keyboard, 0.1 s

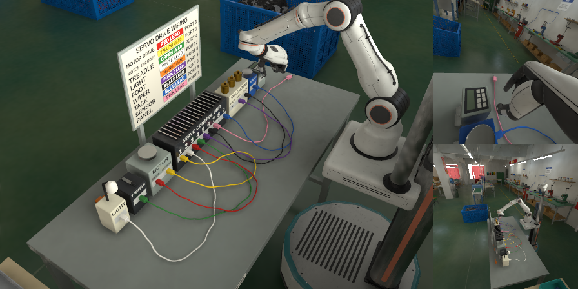R 241 980 1576, 1 96 27, 92 -11 37, 25, tips 21 34 177, 22 99 178, 9 61 103, -14 57 92, -31 56 84. Base. Camera 1095, -1 67 74, 100 1 0

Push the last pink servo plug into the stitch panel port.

> d6 w6 e4 l1 little 1 -1 0
